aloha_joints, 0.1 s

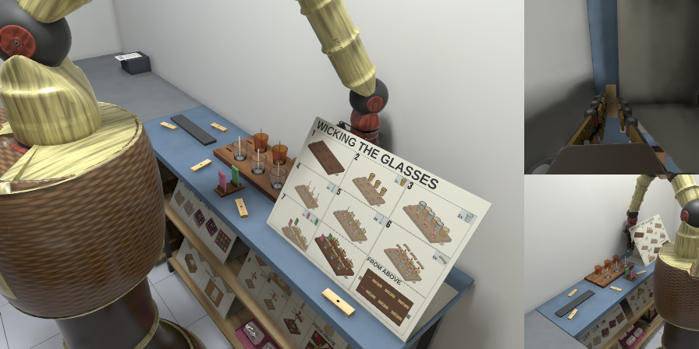R joints 45 42 35 69 2 30 60, 503 -464 64, 5 -3 -100, -96 27 -6, 20. Torso joints 363. Camera -273 -730 666, 66 49 -57, 60 -80 1
[0.783, 0.741, 0.612, 1.205, 0.030, 0.518, 1.041, 0.15, 0.363]

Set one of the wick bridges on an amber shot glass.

[0.701, 0.695, 0.645, 1.261, -0.077, 0.478, 1.214, 0.10, 0.363]
